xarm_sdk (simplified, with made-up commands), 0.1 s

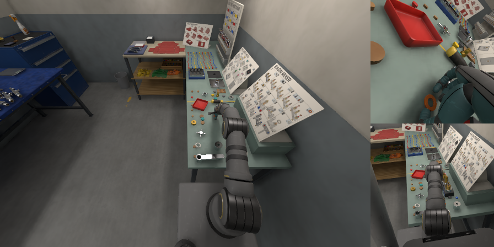R 695 -78 798, 0 0 -100, 100 -9 0, 20, tips 14 16 91, 14 62 92, 6 36 62. Base. Head 0 50. Camera 17 158 1517, 64 0 -77, 0 -100 0
arm.set_servo_cartesian([694.6, -78.0, 798.4, 179.9, -0.1, 85.1])
arm.set_gripper_position(211)
arm.move_thumb(13.9, 16.5, 90.6)
arm.move_index(13.6, 61.6, 91.5)
arm.move_middle(5.6, 36.5, 62.5)
base.move(0.0, 0.0, 0.0)
head.move(-0.1, 50.0)

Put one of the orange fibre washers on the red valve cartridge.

arm.set_servo_cartesian([694.7, -77.8, 798.0, 179.9, -0.1, 85.1])
arm.set_gripper_position(133)
arm.move_thumb(13.9, 21.4, 90.6)
arm.move_index(13.6, 56.7, 91.5)
arm.move_middle(5.6, 36.5, 62.6)
base.move(0.1, 0.0, 0.0)
